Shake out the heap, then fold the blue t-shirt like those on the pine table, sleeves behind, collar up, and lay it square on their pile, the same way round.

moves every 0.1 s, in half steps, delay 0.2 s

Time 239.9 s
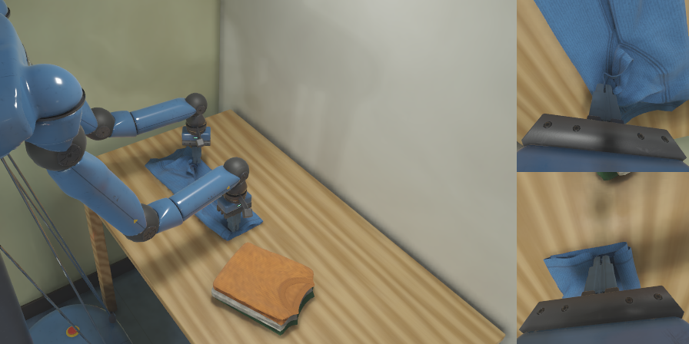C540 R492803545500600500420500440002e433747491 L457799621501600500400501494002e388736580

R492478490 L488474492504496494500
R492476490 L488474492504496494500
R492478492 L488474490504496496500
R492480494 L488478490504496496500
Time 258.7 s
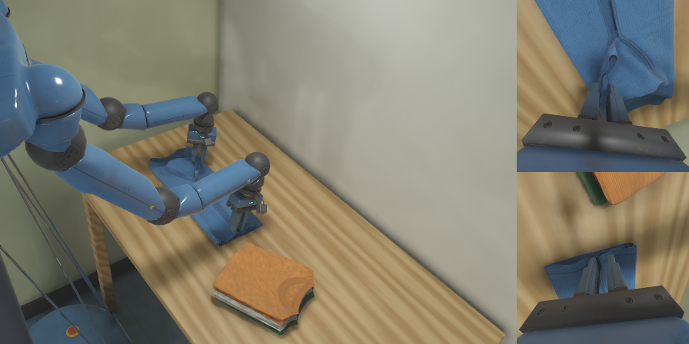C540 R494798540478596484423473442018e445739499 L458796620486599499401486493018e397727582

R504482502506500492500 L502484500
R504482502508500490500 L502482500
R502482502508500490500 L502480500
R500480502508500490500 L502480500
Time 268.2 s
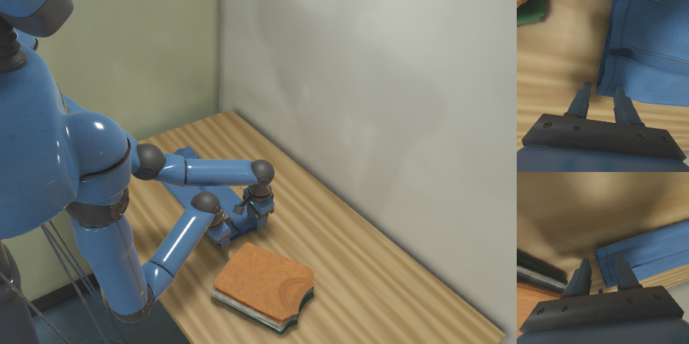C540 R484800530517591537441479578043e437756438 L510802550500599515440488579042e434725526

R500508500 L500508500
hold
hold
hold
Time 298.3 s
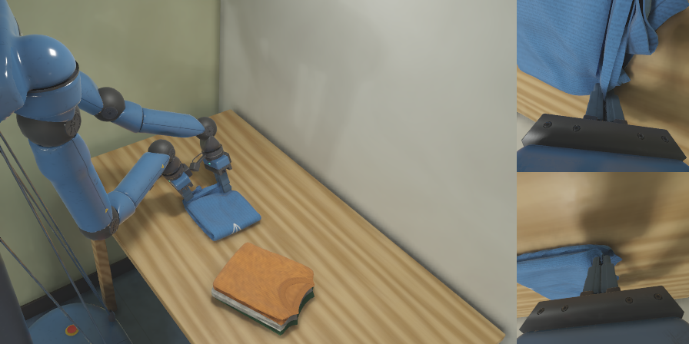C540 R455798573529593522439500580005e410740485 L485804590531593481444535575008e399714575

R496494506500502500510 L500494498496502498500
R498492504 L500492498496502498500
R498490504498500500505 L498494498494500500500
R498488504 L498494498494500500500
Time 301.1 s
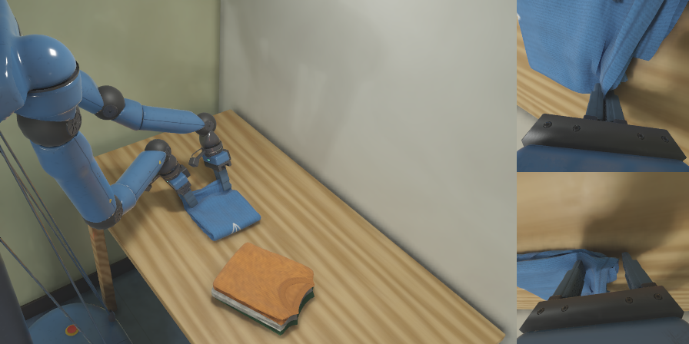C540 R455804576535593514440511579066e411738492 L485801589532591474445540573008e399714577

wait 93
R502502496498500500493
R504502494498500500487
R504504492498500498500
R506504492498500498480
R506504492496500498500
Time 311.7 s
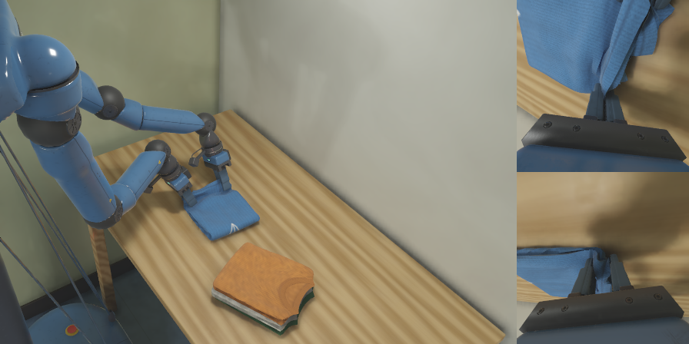C540 R457803573540591507441520578027e411738493 L485801589532591474445540573008e399714577

R504502492490500494493
R504504492492500494500
R504504494494500496492
R504504492496500500492
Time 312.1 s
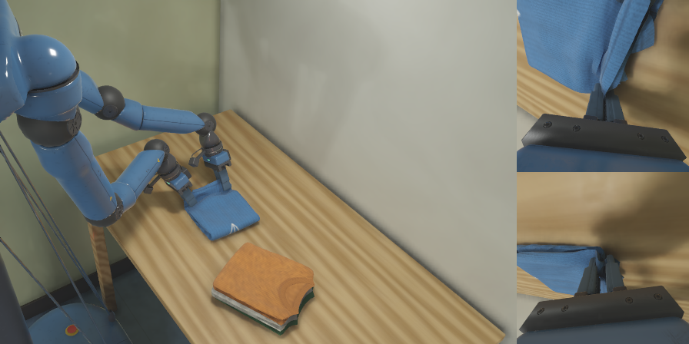C540 R458803572544590502442527577015e411737495 L485801589532591474445540573008e399714577

R504506492500500500495
R504506494500502500495
R502506496500502500495
hold
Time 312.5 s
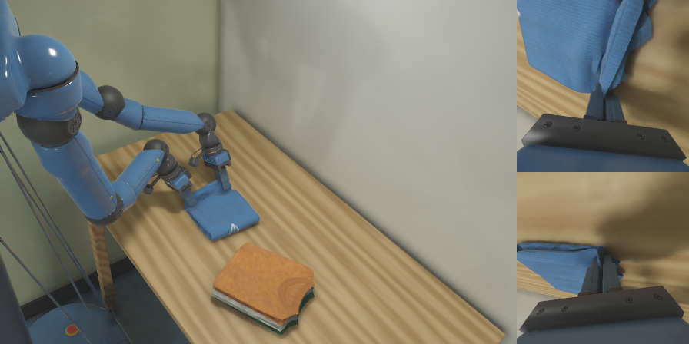C540 R459803571545589501442529576009e411737495 L484801589532591474445540573008e399714577

hold
R502498494500500502500 L502492498
R504488492502500504500 L502486496502500502500
R504478492506500506500 L502480494506500504500
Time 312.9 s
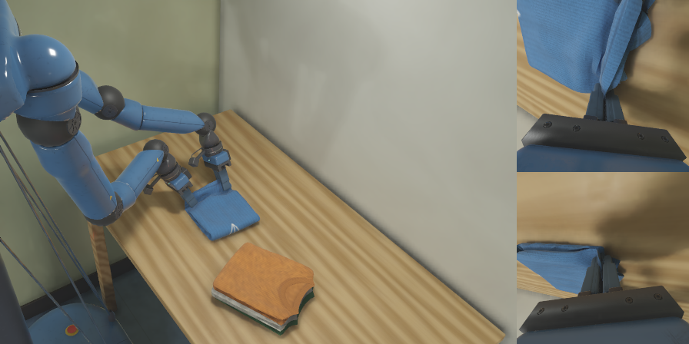C540 R459803570545589501443529577009e411738494 L485801589532591474445540573008e398715577

R504470492506500506500 L504474494506500506500
R504464492508500504500 L504470492506500506500
R504460494508500506500 L506466492508500504500
R506460492508500506500 L504468494508500506500
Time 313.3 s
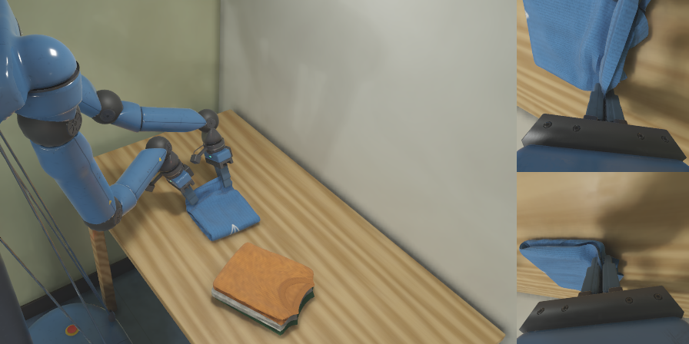C540 R460797569541591505441522578008e411739490 L486795588529593478444535575008e397717574

R506458494508500506500 L504468494508500506500
R506462494508500506500 L506470492508500506500
R504466494508500506500 L504474494506500504500
R502472494506500504500 L504476496506500504500
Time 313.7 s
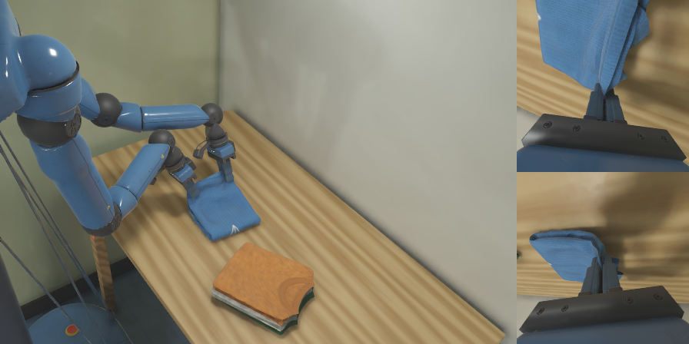C540 R461788567537592510441515579008e411740487 L487788587524596484442528577008e398717571

R502480496504500502500 L502484496
R500488500 L502490498502500502500
R500496500
hold
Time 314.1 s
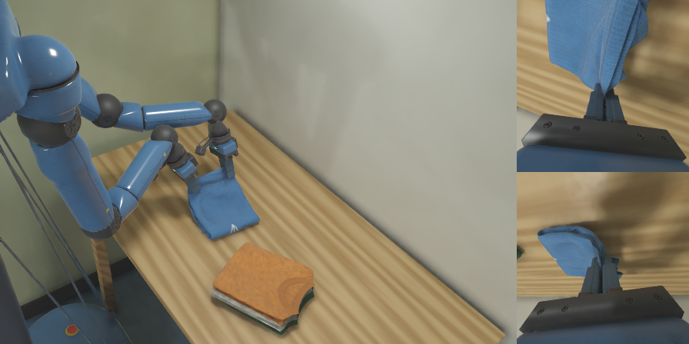C540 R462783567535593514440511579008e411740485 L487785586522597487442524578008e399717570

hold
hold
R500500500502500502500
hold
hold
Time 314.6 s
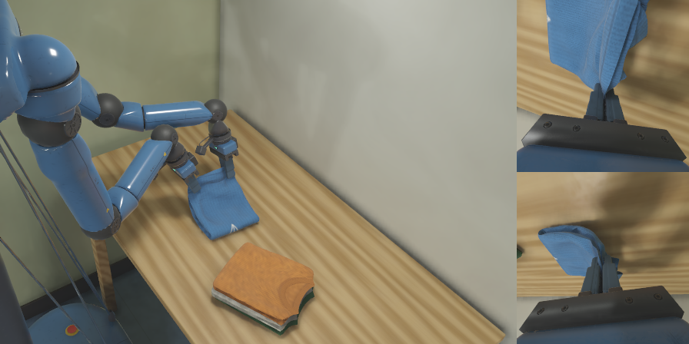C540 R462783567534593514440510579008e411740485 L487785586522597487442524578008e399716570

hold
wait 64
R498494500 L498494500
R498480500e500482500 L498480500e498484500
R500464500e500464500 L500466500e500464500
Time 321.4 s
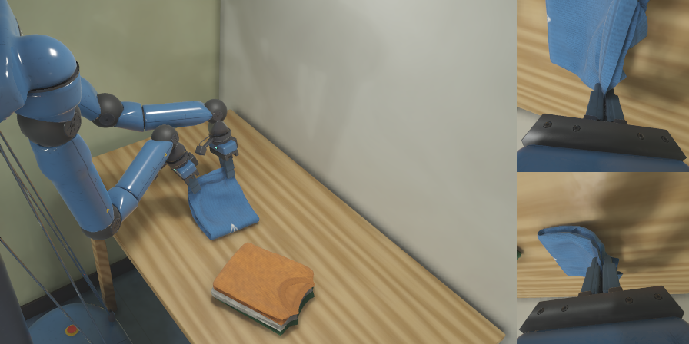C540 R462783567534593514440510580008e411740485 L487784586522597487442524578008e398717570

R500456500e500456500 L500454498e500456500
R498456498e500458500 L498454498e498460498
R498460498e500460500 L500460500e500460500
R500474500e500468500 L500476500e502468500
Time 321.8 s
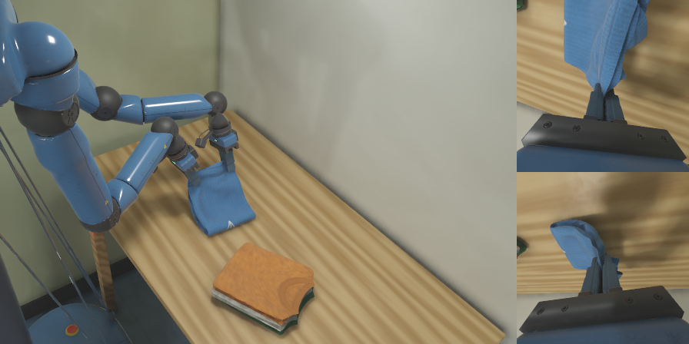C540 R462774567534593514440510580008e411731485 L487775586522597487442524578008e398708570

hold
hold
hold
hold
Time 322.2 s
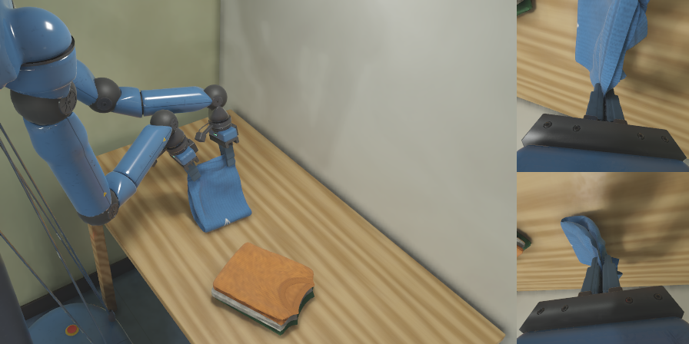C540 R462771567534593514440510580008e411728485 L487772586522597487442524578008e399704570

hold
hold
hold
hold
R500494496 L502492498
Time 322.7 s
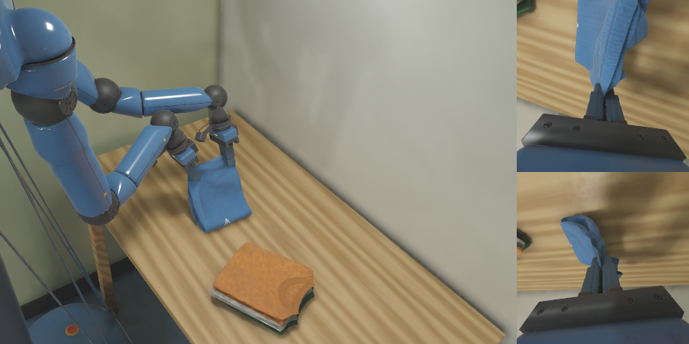C540 R462771567534593514440510580008e411728485 L487772586522597487442524578008e399704570

R502488492 L502486494
R504482490500498500500 L504482490
R506478486 L504478486502498500500
R506476484 L506474484
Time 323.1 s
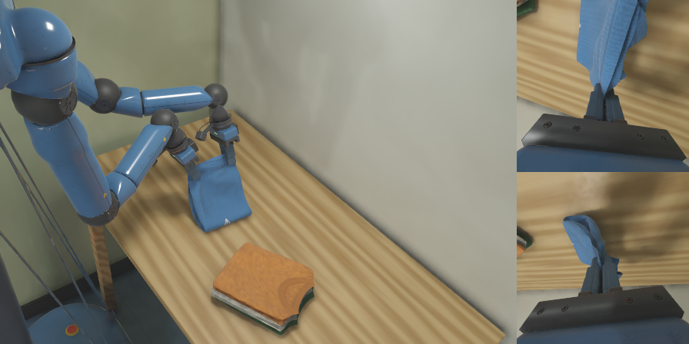C540 R462769565534593514440510579008e411728485 L488770585522597487442524578008e399704570

R508474482500498500500 L508474484
R508472482502498498500 L508472482500498500500
R508472480502498498500 L508470482502496500500
R510470478502498500500 L508470480
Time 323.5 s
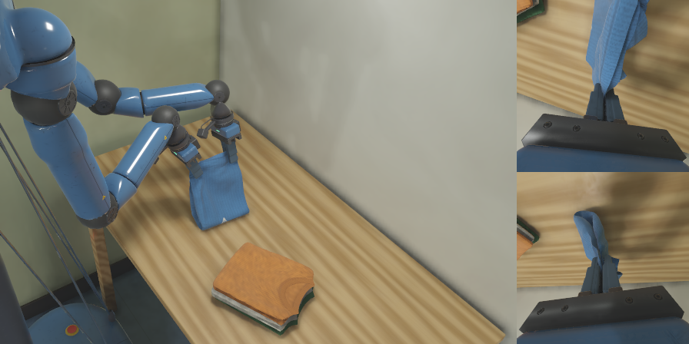C540 R464763562534593515439510578008e411728482 L490764581522597488441524577008e399704568

R512470476502496500500 L508470478502498500500
R512472476 L508470478502496500500
R512472476500498500500 L510470478
R510474476500496500500 L510472478502498500500
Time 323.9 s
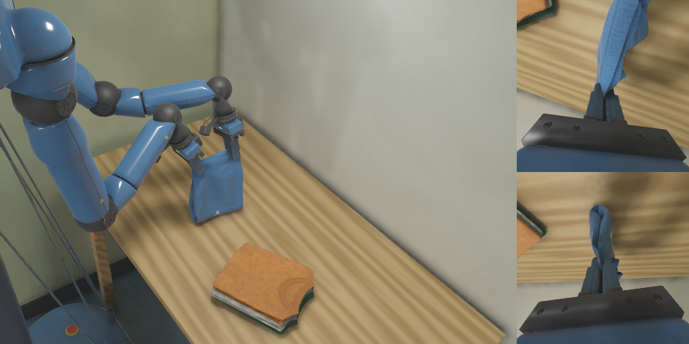C540 R467757557535592517437509577008e411729480 L491758577523597490439522576008e400704565

R510476476502496498500 L510474478502496500500
R510478474 L508478478502496500500
R512480474502498500500 L508482478502496500500
R512484474502494500500 L508484478502496500500
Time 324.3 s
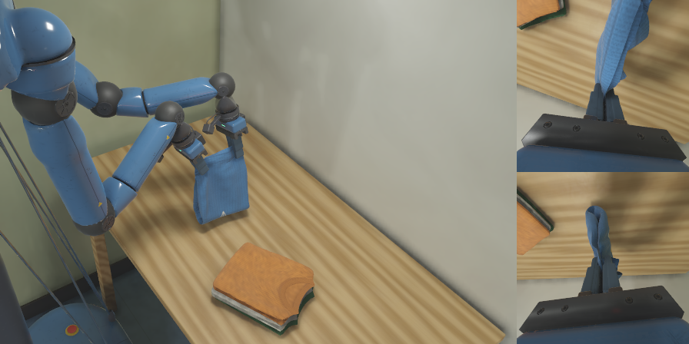C540 R469751551535592519436509576008e410729478 L494752572523597492437521575008e402703563

R510486472500494498500 L506484476500494498500
R508486468500494498500 L504486474500494498500
R508486466500494498500 L502486472500494498500
R508486464500492498500 L502486468500492498500
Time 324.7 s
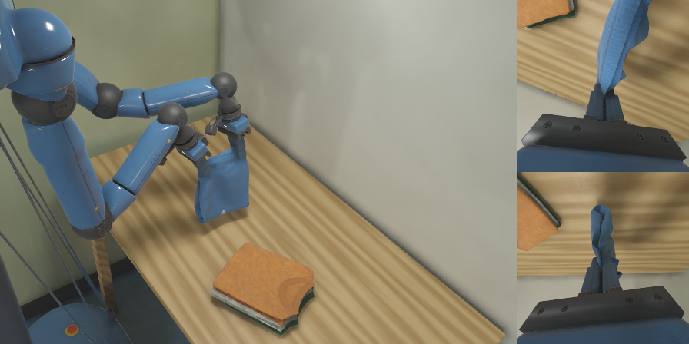C540 R472748545535591521432509573008e409729474 L495749567524597494434521572008e403702560

R507488460500492498500 L500488466500490498500
R507488458500492498500 L498486464500490498500
R507486458500490498500 L499486462500490498500
R505488456500490498500 L498488464500490498500
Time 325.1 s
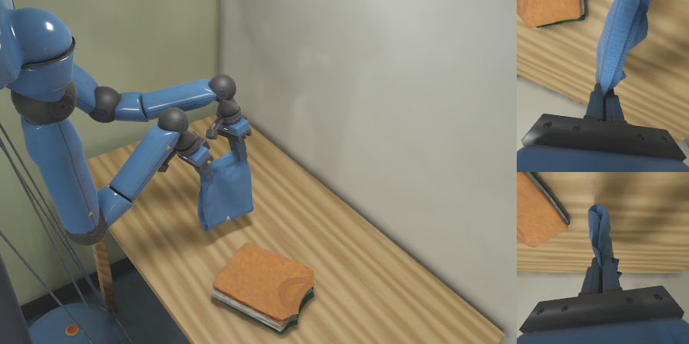C540 R474745536535591523428510569008e407730470 L496746559526596495430522568008e402703556

R505488456502490498500 L496488464500490496500
R505488456502488496500 L495488462500488496500
R505490456500488496500 L495490460500488498500
R503490454500490498500 L495490462500490498500
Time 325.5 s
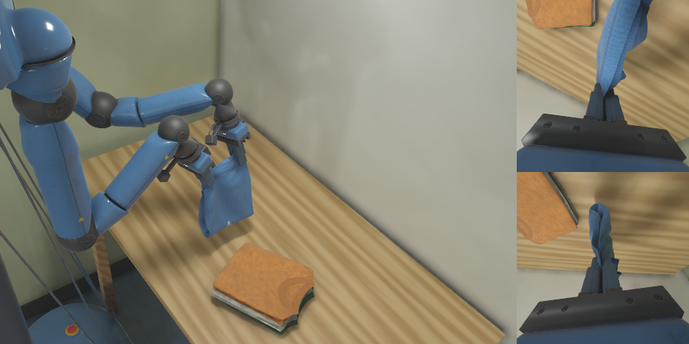C540 R475743527534590527423510563008e403730465 L495743551529596498425524562008e401705552

R503490456500490498500 L494490464500490496500
R503492458500490498500 L494492466500488498500
R503492460500490498500 L494490468500490498500
R503492462500490498500 L494492468500490498500
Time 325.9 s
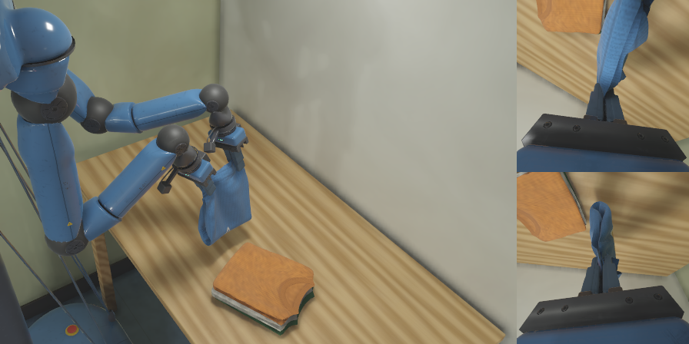C540 R476741517534589530418512557008e398730463 L494741543530595500420525555008e399706547

R502494466500492498500 L494494470500490498500
R500496470500492498500 L494494474500492498500
R500496472500492498500 L494496478500494498500
R500496476500494498500 L494498482500494498500
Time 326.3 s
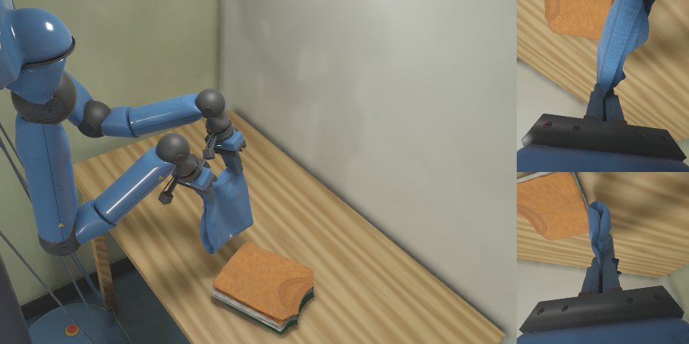C540 R477740509533589533415513551008e395730462 L493740536532595503417526550008e398707544

R500498482500496498500 L496498484500494498500
R500498490
R500498498498498500500
hold
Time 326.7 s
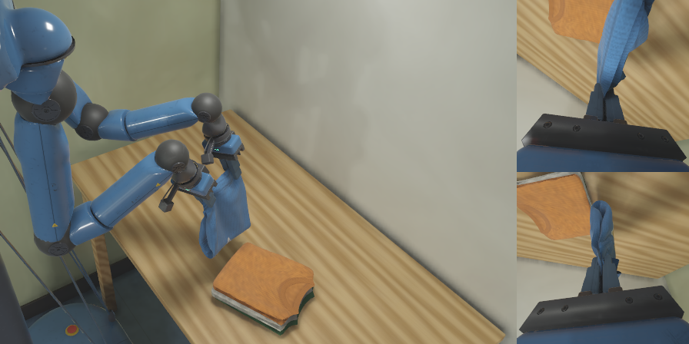C540 R477739505533588534414514549008e393730462 L492740533533594504416527547008e397707542

hold
hold
hold
L498498498
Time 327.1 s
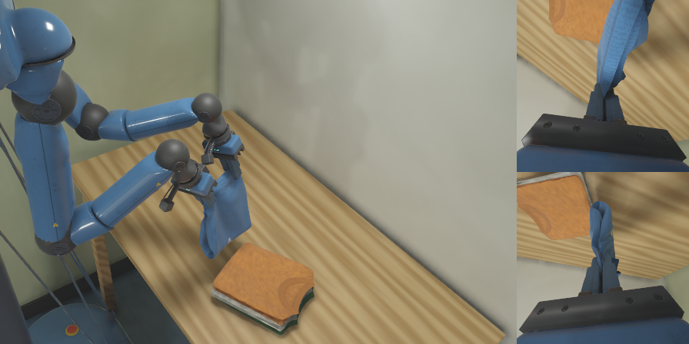C540 R477739505533588533413514548008e394730462 L493740533533594504416527547008e397707542

hold
hold
hold
hold
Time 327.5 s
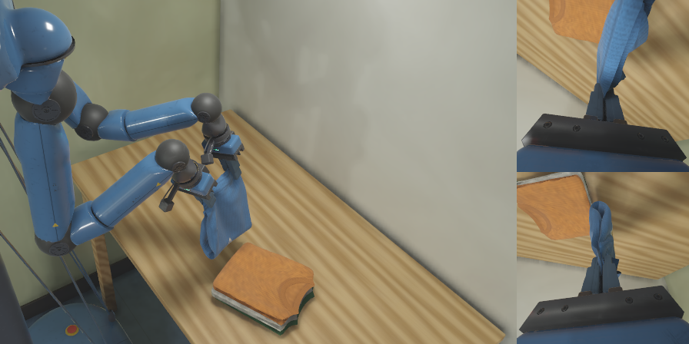C540 R477739505533588533413514548008e394730462 L492739533533594504416527547008e397707542

hold
hold
hold
R498500502 L498500504 B500499499
R496500508502498500500 L494500510500498500500 B500498497
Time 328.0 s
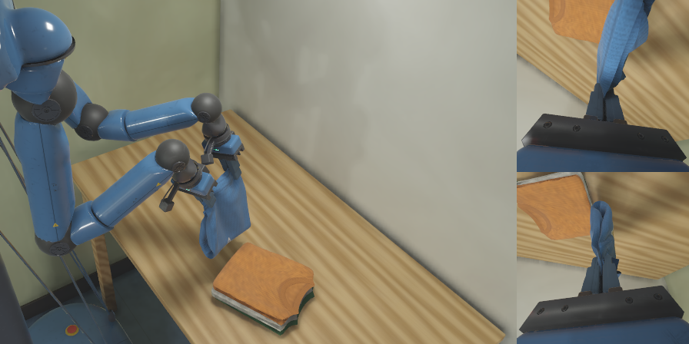C540 R477739505533588533413514548008e394730462 L492740533533594504416527547008e397707542

R494500516502496500500 L492500518 B501496495
R490500522500496500500 L490498524500496500500 B501494492
R488500528500496500500 L486500530500494500500 B501493490
R488498532500494500500 L482502534500494500500 B501491488
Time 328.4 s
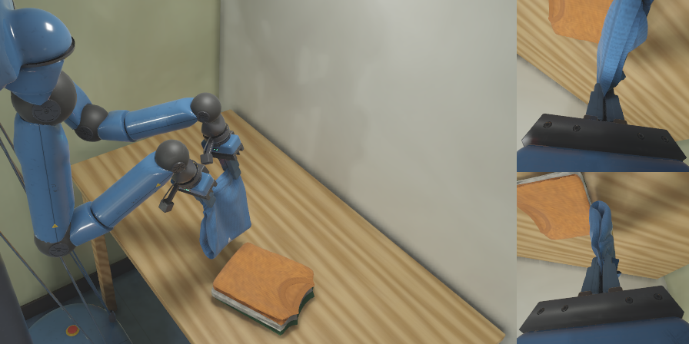C540 R477739505533588534413514548008e395730460 L492739533533594504416528547008e398709542

R483498538500492500500 L477500540500494500500 B501490486
R481500542500492500500 L475498548500494500500 B501488484
R479500546502492500500 L473498552500492500500 B502488483
R477498552502492500500 L469500556502492500500 B502487481
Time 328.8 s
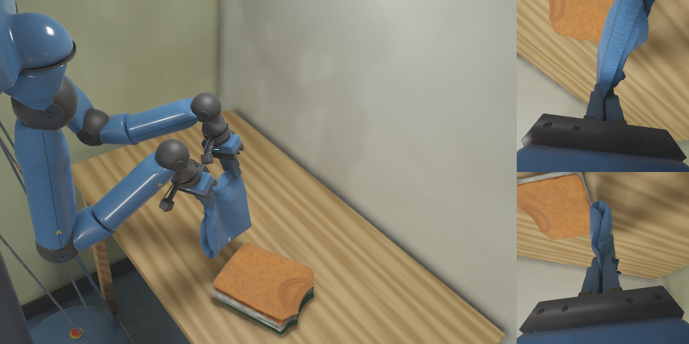C540 R477739505533588534413514547008e397730454 L492740533533594504416528547008e399712541

R475500556500492500500 L469500558502492500500 B502486480
R473500558500492500500 L467500562500490502500 B502484479
R475498556500490500500 L467500564500490502500 B502484479
R475498558502490500500 L465500564500492500500 B501484478
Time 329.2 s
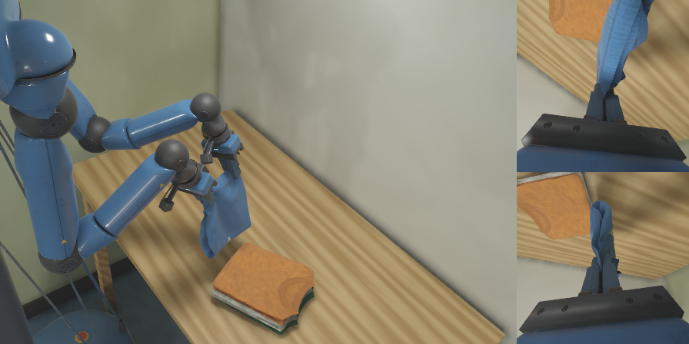C540 R477739506533588534413514548008e402730447 L492739533533594504416528547008e400717539

R473500558502490502500 L465500564500492500500 B501484478
R471500558500490502500 L465500562500490500500 B502485478
R473498558500490500500 L465498562500490500500 B502485479
R477498558500492500500 L467500562500492500500 B502485480
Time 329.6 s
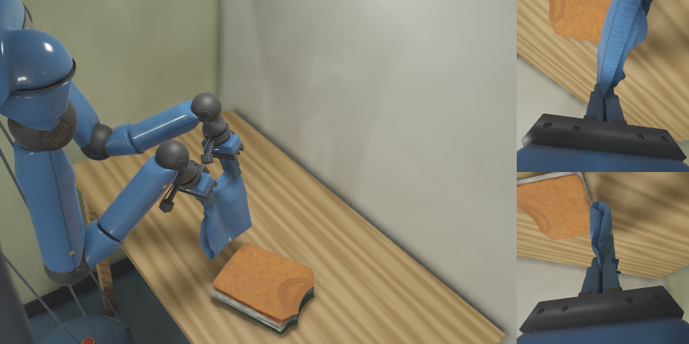C540 R477739505532588534413513548008e407730440 L492739533533594503416528547008e402720536

R477498554500492500500 L469500558502492500500 B502486481
R477498550500492500500 L473500554502492500500 B502487482
R479500546502492500500 L473500550500492500500 B501488483
R481498542502492500500 L475498544500494500500 B501489484
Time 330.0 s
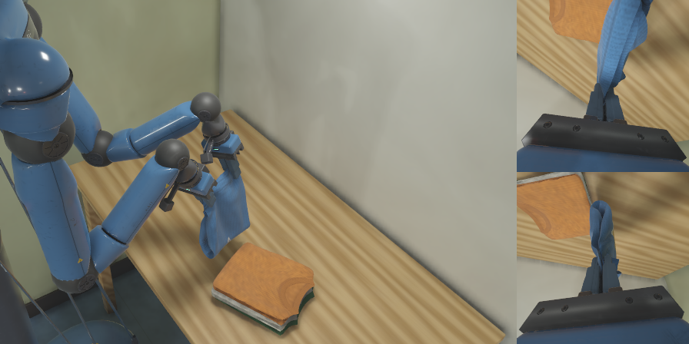C540 R477739505533588533413514548008e412730436 L492740533533594504416528547008e403723533

R484498534500494500500 L477500538500494500500 B501490486
R486498530500496500500 L482500534500494500500 B501492489
R490500526500496500500 L486500528 B501493491
R492500520500496500500 L490500522500498502500 B501495493
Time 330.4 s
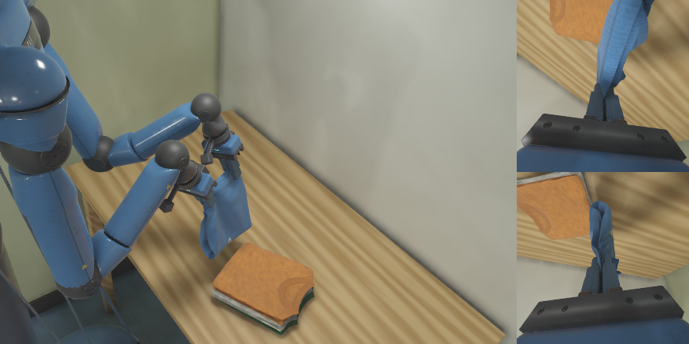C540 R477739505533588534413514548008e414730433 L492740533534594504416528547008e404725530

R494500512 L494500514 B501497496
R496498506 L498498506500498500500
R496498506500498500500 L496498506 B500499498
R492498512 L490498512500498498500 B501497496
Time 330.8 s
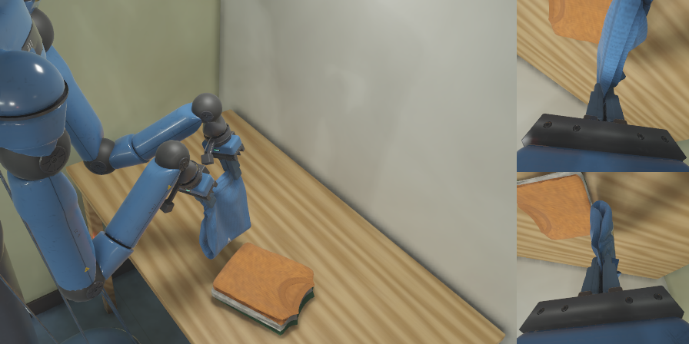C540 R477739505533588534413514548008e415730433 L493740533533594504416527547008e404725529

R488500518500496500500 L486498520500496500500 B502495493
R486500524500494500500 L482500526500494500500 B503493490
R484500530500494500500 L478502532500494500500 B504492487
R478500536500494500500 L471500540502494500500 B505490485
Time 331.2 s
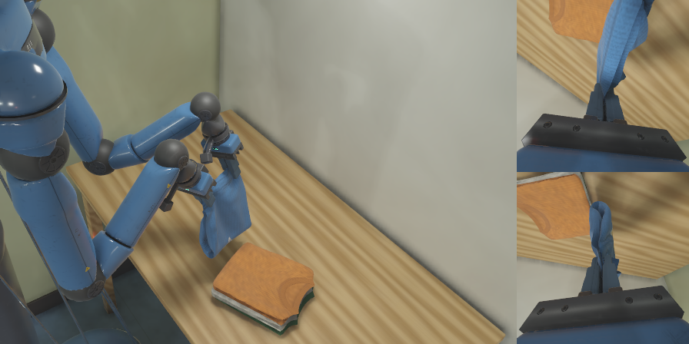C540 R476739506533588534413514548008e416730432 L492739533533594504416528547008e404726528

R473500542500492500500 L467500546502492500500 B505488483
R471498546500492500500 L463500552500492500500 B506487482
R467498548500492500500 L459498553500492502500 B506487480
R467498550502490500500 L459498555500490502500 B506487479
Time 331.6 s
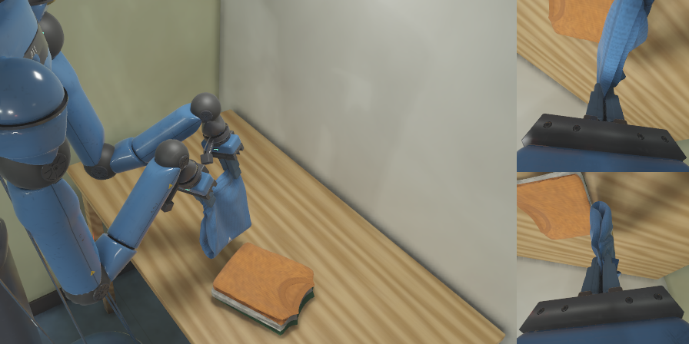C540 R477739505533588534413514548008e419729429 L492740533534594504416528547008e405727525

R469500552502490500500 L461500553500490500500 B506486479
R467500550500492502500 L461500553500492500500 B506486480
R469498548500492502500 L461500551502492500500 B506487481
R471498544500492500500 L465500548502492500500 B506489482
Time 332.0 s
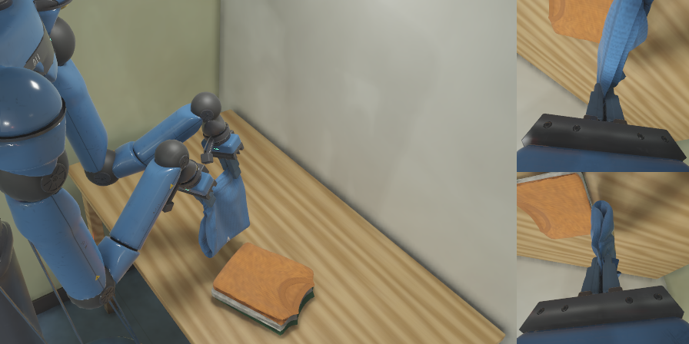C540 R477739505533588534413514548008e422728426 L492739533533594504416528546008e407729520

R473500540500492500500 L467500544500494500500 B505490483
R478498536500492500500 L473500540500494500500 B504491486
R482498530 L478500532500494500500 B503492489
R486498520500496500500 L484498522 B503494492
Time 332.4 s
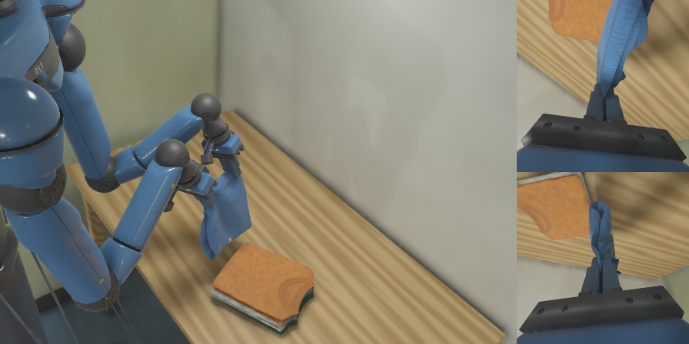C540 R477739505532588534413514548008e424728425 L492740533533594504416528547008e409729515

R492500512 L490498514500498500500 B502496494
R496500506
L498500502
hold
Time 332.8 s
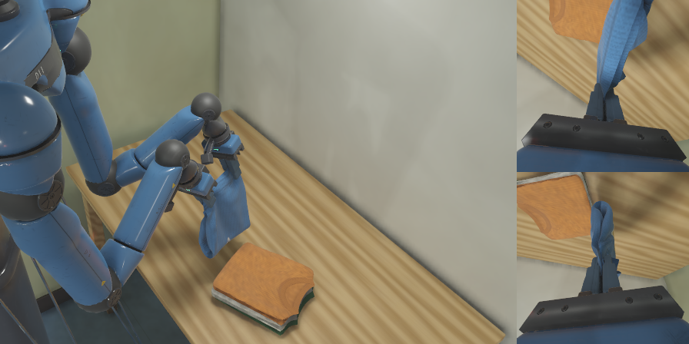C540 R477739505532588534413514548008e425727424 L492740533533594504416528547008e410730513

hold
hold
hold
hold
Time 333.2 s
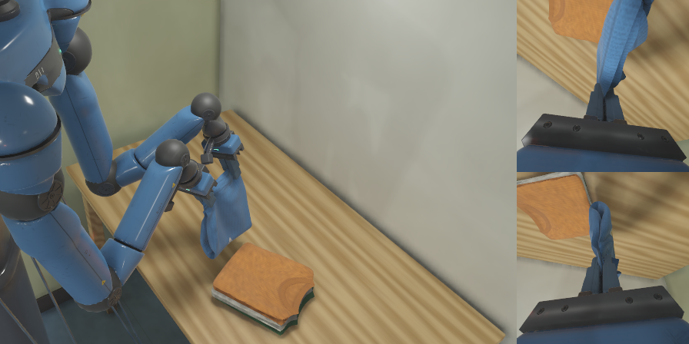C540 R477739505533588534413514548008e425727424 L492740533533594504416528547008e409730513

hold
hold
hold
hold
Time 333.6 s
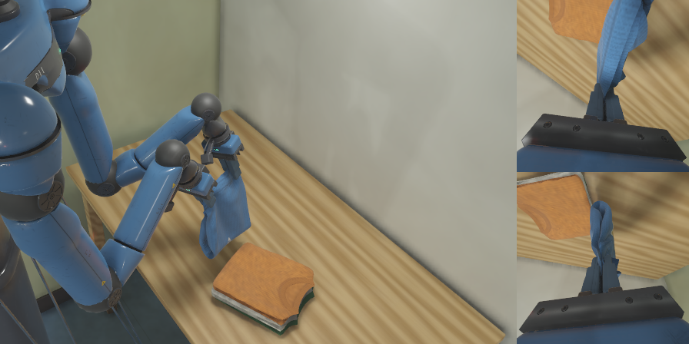C540 R477739505532588534413514548008e425727424 L492740533533594504416528547008e409730513

hold
hold
hold
hold
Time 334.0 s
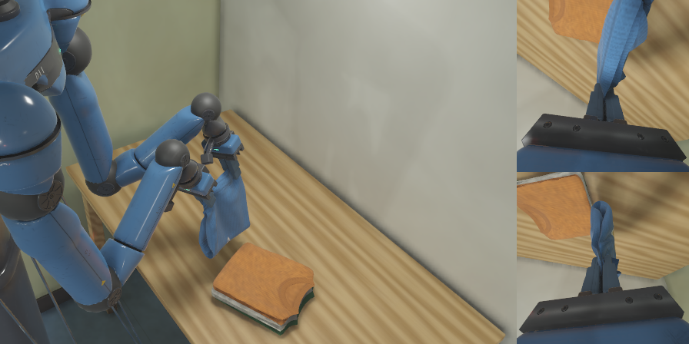C540 R477739505532588534413514548008e425727424 L492740533533594504416528547008e409730513

hold
hold
hold
hold
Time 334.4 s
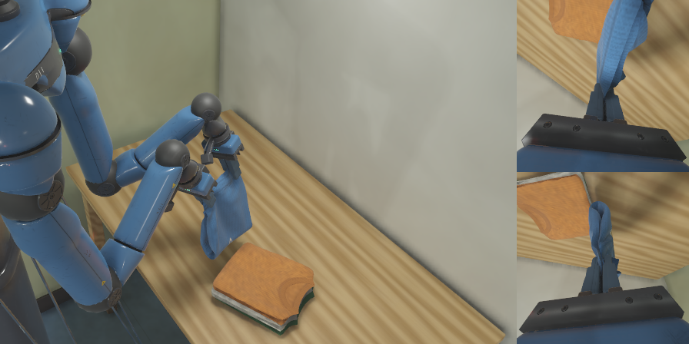C540 R477739505532588534413514548008e425727424 L492740533533594504416528547008e409730513

hold
hold
B503495500
B509484500
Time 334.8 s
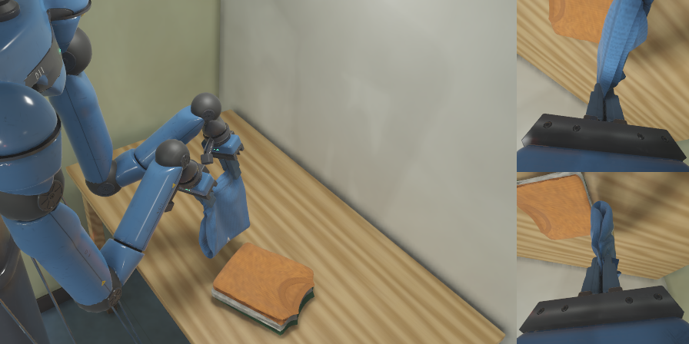C540 R477739505532588534413514548008e425727424 L492740533533594504416528547008e409730513

B514475500
B514474500
B509484500
hold
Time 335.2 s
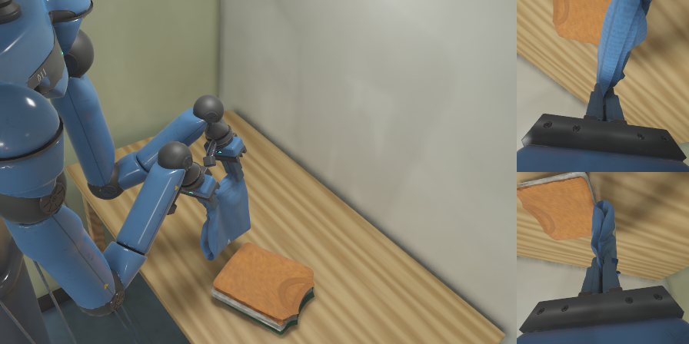C540 R481739499533588533413514548008e431727416 L497740527533594503416528547008e415730505

hold
hold
hold
hold
